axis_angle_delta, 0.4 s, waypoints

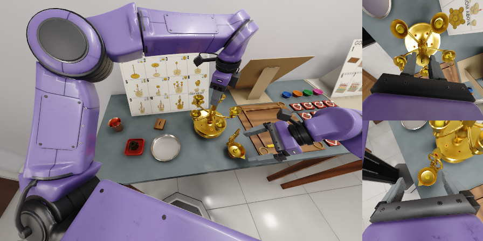R 381 -152 103, -10 64 -76, 99 16 0, 94. L 495 1 185, 0 0 -100, 98 -22 0, 33. Base. Head 18 52. Camera 122 22 496, 59 19 -79, 31 -95 0

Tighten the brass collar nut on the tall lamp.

right position: 0.0 0.0 0.1
left position: 0.0 0.1 -0.1; rotation: 0.00 0.00 -1.00 61.4; gripper: 0.1
base: 0.0 0.0 0.0
head: 0.1 -0.2
